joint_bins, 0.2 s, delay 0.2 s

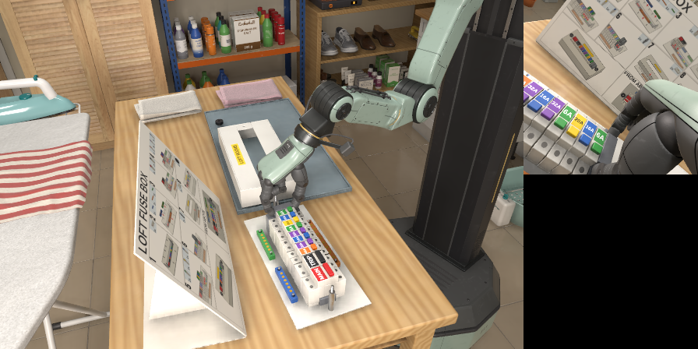R joints -4 23 94 -13 -81 19, 715 13 77, 0 -1 -100, 95 -30 1, 23, tips 20 27 148, 20 84 150, 9 54 76, -13 52 67. Torso joints 686. Base. Camera 1196 627 735, -46 -66 -59, -80 60 -5

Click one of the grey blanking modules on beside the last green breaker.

128 130 132 128 123 126 17 128 128 128 128 128 128 128 128 128 128 128 128 128 128 128 128
